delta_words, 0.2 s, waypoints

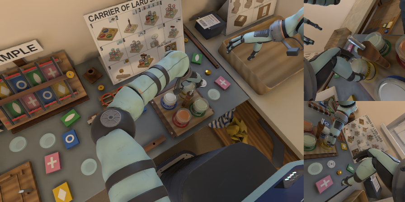R 358 446 405, 0 100 0, -91 0 41, 68, tips 12 -1 105, 18 79 106, 3 79 105. L 190 570 327, -1 100 5, -98 0 -20, 50, tips 13 -8 105, 18 -70 105, 3 -71 105. Base. Camera 656, 5 91 41, 100 -6 0

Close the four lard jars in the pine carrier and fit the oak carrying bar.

R right 0 open 1i500500500m500500500 L down 10 near 1 tipaway 0 close 15t501483498i500512499m501506499 B500500500
